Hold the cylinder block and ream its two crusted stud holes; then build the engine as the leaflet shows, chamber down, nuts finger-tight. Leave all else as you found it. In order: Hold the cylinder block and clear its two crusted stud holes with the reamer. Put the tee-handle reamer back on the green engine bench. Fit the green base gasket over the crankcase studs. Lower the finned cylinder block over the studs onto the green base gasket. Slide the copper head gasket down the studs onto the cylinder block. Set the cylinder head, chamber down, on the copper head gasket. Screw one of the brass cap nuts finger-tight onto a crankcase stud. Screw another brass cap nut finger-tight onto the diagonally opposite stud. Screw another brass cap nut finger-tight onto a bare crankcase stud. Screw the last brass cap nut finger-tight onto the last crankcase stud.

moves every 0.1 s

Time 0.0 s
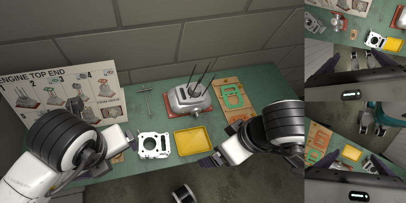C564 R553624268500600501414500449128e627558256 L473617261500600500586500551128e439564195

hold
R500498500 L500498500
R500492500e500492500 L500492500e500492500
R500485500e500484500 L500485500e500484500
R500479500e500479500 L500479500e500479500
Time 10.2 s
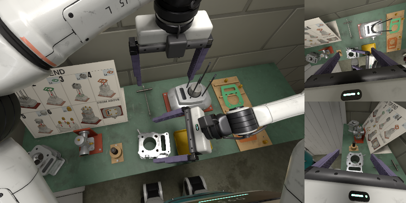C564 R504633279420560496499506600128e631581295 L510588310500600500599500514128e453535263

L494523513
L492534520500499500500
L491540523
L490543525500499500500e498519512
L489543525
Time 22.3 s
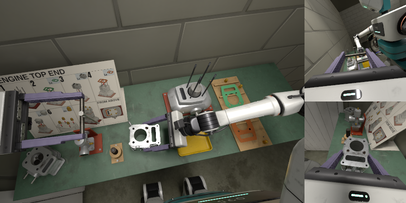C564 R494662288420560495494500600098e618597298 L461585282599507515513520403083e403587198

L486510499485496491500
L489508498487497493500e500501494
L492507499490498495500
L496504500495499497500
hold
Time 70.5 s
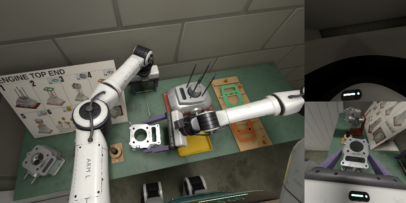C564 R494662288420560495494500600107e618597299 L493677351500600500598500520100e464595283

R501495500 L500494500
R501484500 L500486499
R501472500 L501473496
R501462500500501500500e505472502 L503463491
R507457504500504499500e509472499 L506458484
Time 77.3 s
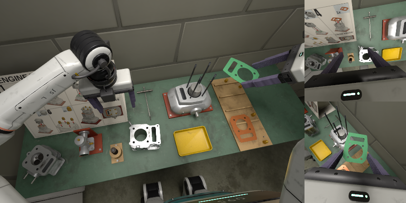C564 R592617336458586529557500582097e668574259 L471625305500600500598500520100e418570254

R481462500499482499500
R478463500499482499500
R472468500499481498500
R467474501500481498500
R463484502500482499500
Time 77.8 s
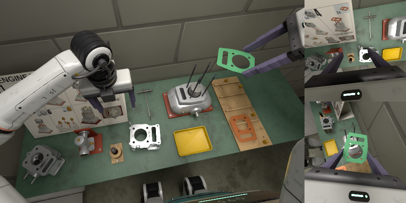C564 R577599337454588512525500597097e657564273 L471625305500600500598500520100e418570254

R460493503500482499500
R458499503500482498500e464489527
R458503502500482498500e463491525
R464512501500482499500
R472522501500483499500
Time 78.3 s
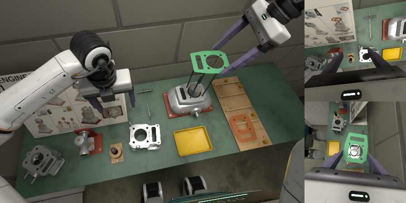C564 R556602338455589495490501600097e638560288 L471625305500600500598500520100e418570254

R485524501501488499500
R495520500501493500500
R500512499
R501504500
hold
hold
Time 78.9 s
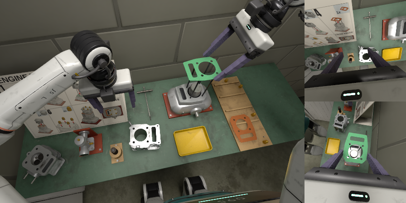C564 R553609338456590492481500598097e634564291 L471625305500600500598500520100e418570254

R500500500
R498501500500499499500
R496502499499498499500
R497503499
R499504500
R500505500
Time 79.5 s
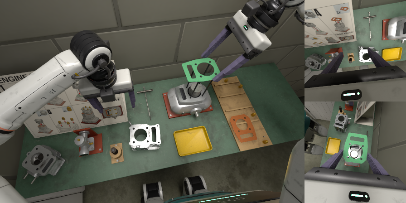C564 R552610338457590490479501598097e633564292 L471625305500600500598500520100e418570254

R500506500
R500505500
R500505500
R500506500
R500505500
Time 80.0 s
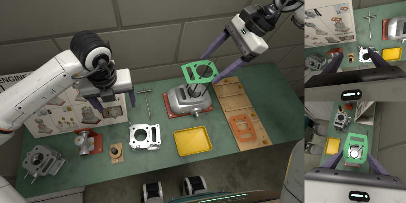C564 R552613338457590490479501598097e633566292 L471625305500600500598500520100e418570254

R500503500
hold
hold
hold
R500515500
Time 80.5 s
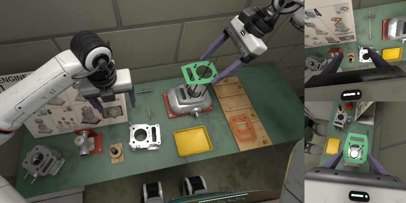C564 R552614338457590490479501598097e634566292 L471625305500600500598500520100e418570254

R500529500
R500536500
R500535500e504512500
R500535500e503511500
R500535500
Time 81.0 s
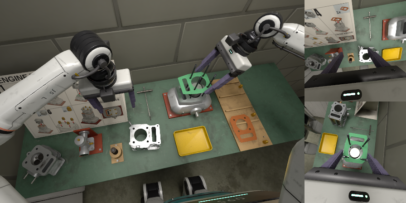C564 R552634338457590490479501598097e635573292 L471625305500600500598500520100e418570254

R501535500
R501533500
R500527500
R499520500
R500513500
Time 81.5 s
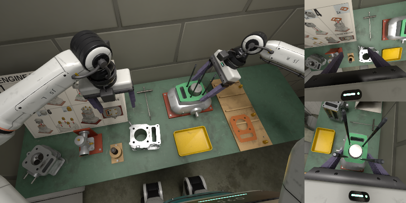C564 R552648338457590490479501598097e636580293 L471625305500600500598500520100e418570254

R500508500
R500504500
hold
hold
R500500500
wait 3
R500500500500500500508
hold
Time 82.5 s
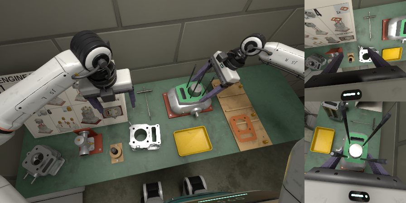C564 R553649338457590490479501598097e636581293 L471625305500600500598500520100e418570254

hold
hold
hold
hold
R500498500
R500494500
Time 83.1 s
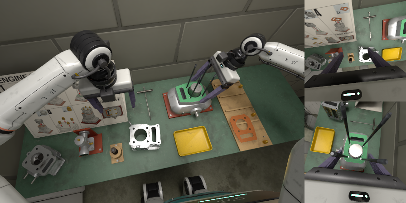C564 R552649338457590490479501598105e636581293 L471625305500600500598500520100e418570254

R500492500501500500500
hold
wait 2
R500500500500500500463
hold
hold
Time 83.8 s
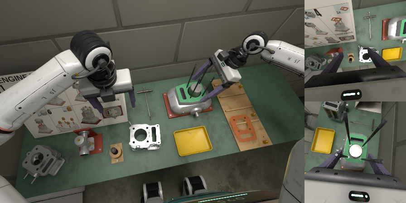C564 R553647338457590491479500598105e636580293 L471625305500600500598500520100e418570254

hold
hold
hold
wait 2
R500501500
R500504500
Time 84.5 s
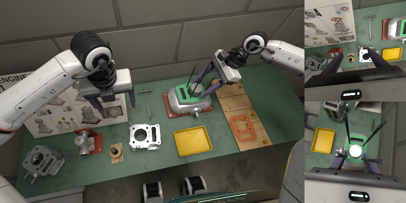C564 R553647338457590491479500598068e636580293 L471625305500600500598500520100e418570254

R500507500
R499508500
R499507500
R500508500
R500510499499500499500
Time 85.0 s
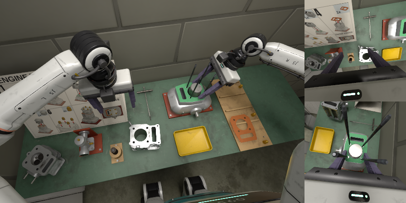C564 R552649338457590491479500598068e636581293 L471625305500600500598500520100e418570254

R500512499
R500513499
hold
hold
R500514499
R500516499
R500517499
R500518499
R500519499
R500520499
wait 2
R500499501499500499540
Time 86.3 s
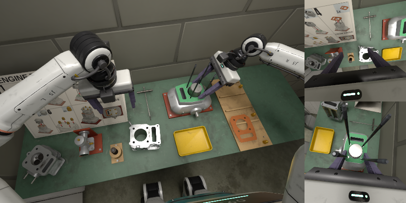C564 R552649338457590491479500598068e636581293 L471625305500600500598500520100e418570254

R500493499499500499540
R497474498500501500540
R496455496500502500540
R495445496500501500540
R495446496500501499530
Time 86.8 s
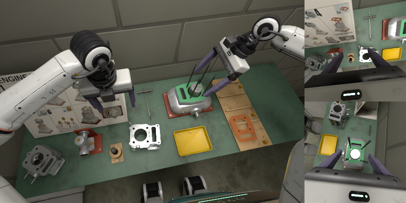C564 R551629336457590491481501598108e636574292 L471625305500600500598500520100e418570254

R494447496e494473498
R493447494500502500500
R490448491500502500500
R486450488
R479455483500501500500
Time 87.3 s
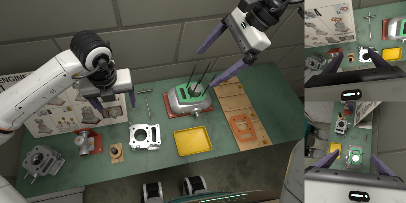C564 R545601332458590493484500599128e631561291 L471625305500600500598500520100e418570254

R473462477500502500500
R467473472e483479498
R463484468500501500500
R460496467500502500500
R460506466
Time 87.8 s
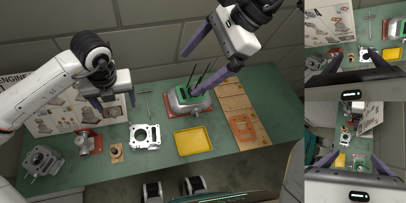C564 R525592315458591495488500599128e622551291 L471625305500600500598500520100e418570254

R463518468500501500500
R466527470500501500500
R469535473499502500500e483502505
R473540476e483504505
R475543479500501500500
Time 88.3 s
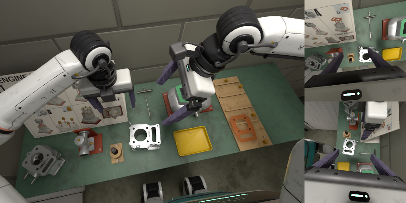C564 R508609301459591495490501600128e611551294 L471625305500600500598500520100e418570254

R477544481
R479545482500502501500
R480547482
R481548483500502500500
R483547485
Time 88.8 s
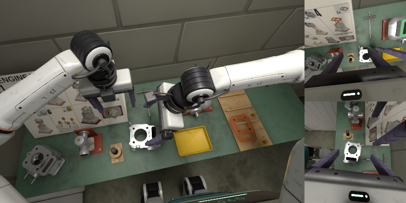C564 R496635291459591497493501600128e599557298 L471625305500600500598500520100e418570254

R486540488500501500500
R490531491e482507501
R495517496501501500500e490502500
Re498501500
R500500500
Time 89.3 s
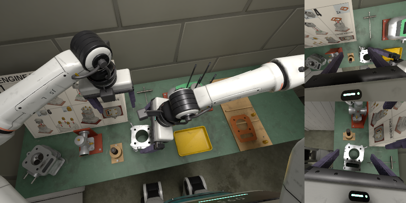C564 R493646288459591498494500600128e591561298 L471625305500600500598500520100e418570254

hold
hold
hold
R510499492
R521497485500500501500
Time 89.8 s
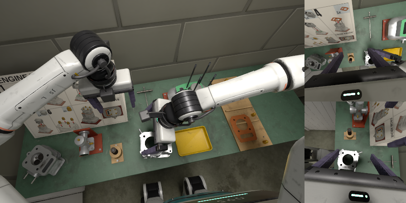C564 R495645286459591498494500600128e593561298 L471625305500600500598500520100e418570254

R525496482
R523497483
R514499489499499500500
R505500497
hold
